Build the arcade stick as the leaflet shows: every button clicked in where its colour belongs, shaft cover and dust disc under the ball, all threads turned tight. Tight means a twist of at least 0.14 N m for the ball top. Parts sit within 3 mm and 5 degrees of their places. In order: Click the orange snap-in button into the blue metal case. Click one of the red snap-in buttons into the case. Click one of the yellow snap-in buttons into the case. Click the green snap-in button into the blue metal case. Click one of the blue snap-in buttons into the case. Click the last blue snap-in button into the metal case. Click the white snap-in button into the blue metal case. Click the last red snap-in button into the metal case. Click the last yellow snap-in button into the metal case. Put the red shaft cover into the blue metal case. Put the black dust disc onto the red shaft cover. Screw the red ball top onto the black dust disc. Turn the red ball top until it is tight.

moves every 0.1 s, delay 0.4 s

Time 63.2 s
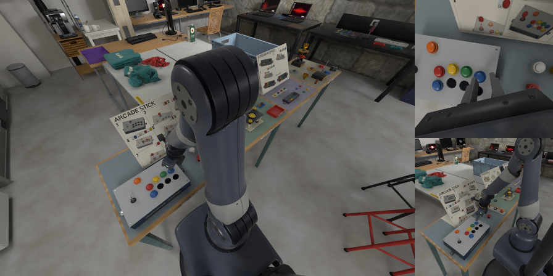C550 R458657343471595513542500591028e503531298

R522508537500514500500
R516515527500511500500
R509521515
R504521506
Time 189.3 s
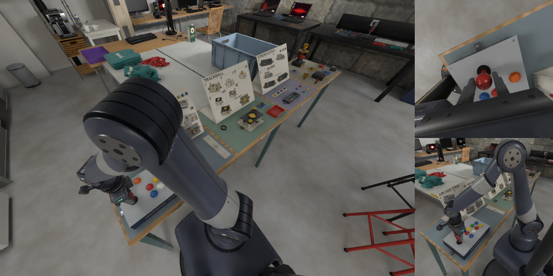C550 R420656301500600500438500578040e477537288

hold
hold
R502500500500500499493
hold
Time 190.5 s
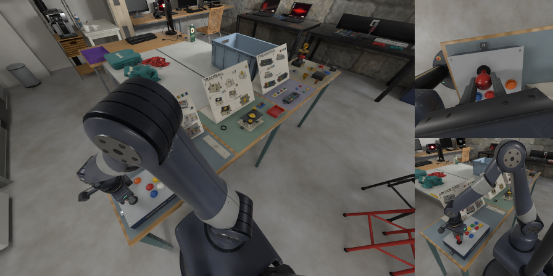C550 R420656302500600500426500567033e477537288

R501499500501519500500
R501499500500508500500
hold
hold
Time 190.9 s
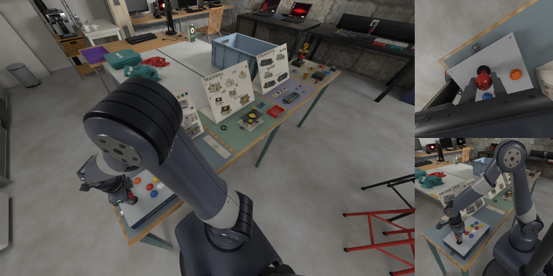C550 R420656302500600500458500591034e477537288

R501499500500500500510
R501499500500500500507
hold
hold
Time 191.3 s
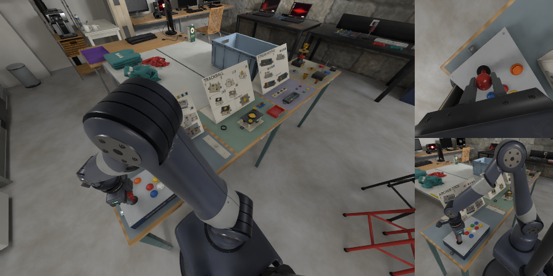C550 R420656301500600500469500595033e477537288

R501500500500494500500
R501500500500479500500
R501500501499466500500
R502499501499461500500
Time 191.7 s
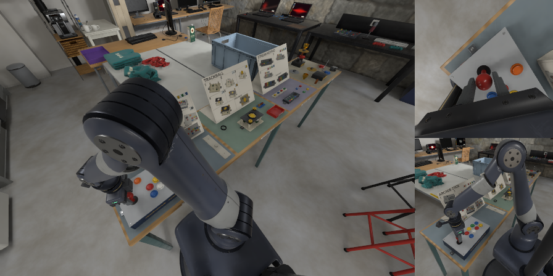C550 R420656301500600500469500595040e477537288

R501499500499466500500
R501499500500482501500
hold
R501499500500500500500
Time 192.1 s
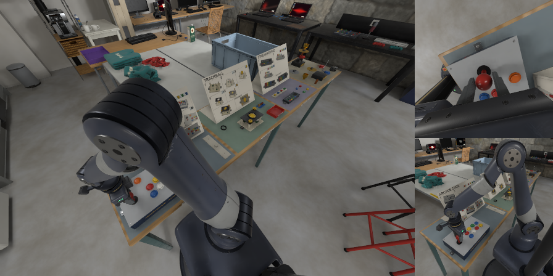C550 R420656302501600500437500578040e477537288

R501500500500501500493
R501500500500500500500
hold
R501499500500500500493
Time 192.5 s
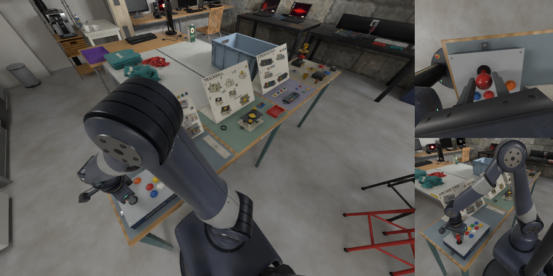C550 R420656302500600500421500561040e478537288

hold
R501499500500500500493
R501499500500504500504
R502499500500515500500
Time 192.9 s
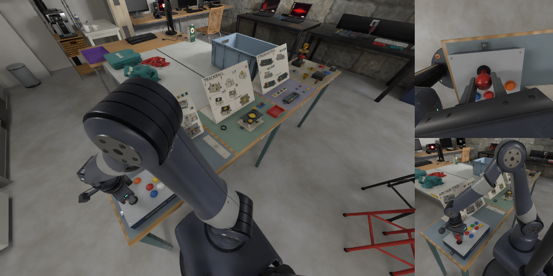C550 R420656302500600500421500561033e477537288

R501499500500524500500
R501499500500527500500
R501499500500529500504
R502499500500528500500
R502499500500524500500
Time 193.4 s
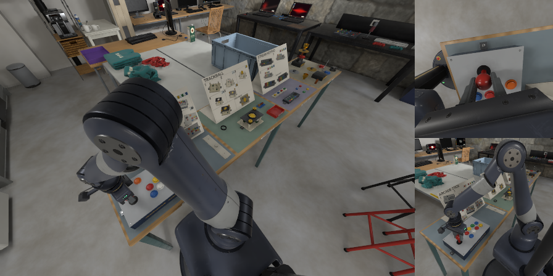C550 R420656302500600500427500568033e477537288

R501500500500513500500
hold
hold
R501500500500501500510
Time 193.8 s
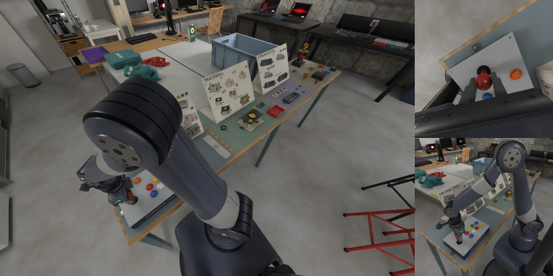C550 R420656302500600500462500593034e477537288

R501500500500501500507
hold
hold
R501499500500494501500
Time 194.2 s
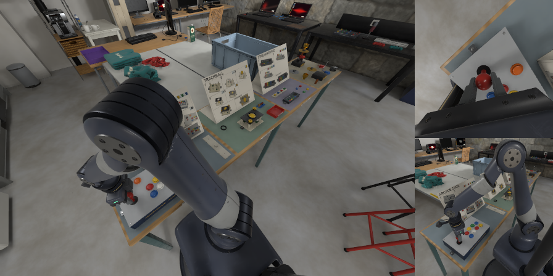C550 R420656301500600500469500595033e477537288

R501499500500478501500
R501499500500466500500
R501499501500461500500
R501499501500467500500
